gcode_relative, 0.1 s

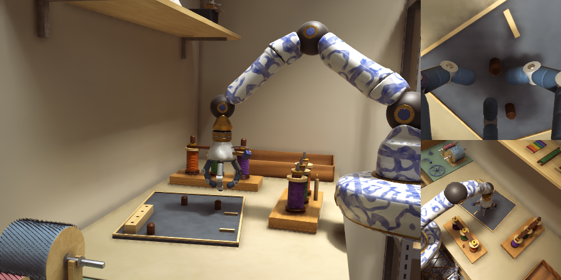R 565 -45 853, -1 0 -100, 78 63 -1, 38, tips 0 -27 133, 23 13 133, -24 13 132. Base. Camera 257 1192 1189, 27 -95 -14, -96 -27 2

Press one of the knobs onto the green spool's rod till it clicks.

G91 G1 X2.5 Y1.5 Z-3.7 A0.0 B0.0 C0.0 S37.7
